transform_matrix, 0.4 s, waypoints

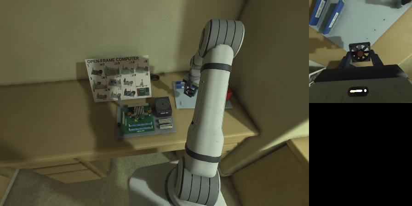R 585 -214 120, -1 -1 -100, -82 -58 1, 58. Camera -1 136 778, 63 -12 -77, -19 -98 0
matrix: 0.579 -0.815 -0.006 0.585 -0.816 -0.579 -0.006 -0.214 0.001 0.008 -1.000 0.120; gripper: 0.058

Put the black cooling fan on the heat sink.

matrix: 0.829 -0.559 -0.008 0.559 -0.559 -0.829 -0.004 -0.065 -0.004 0.008 -1.000 0.139; gripper: 0.048
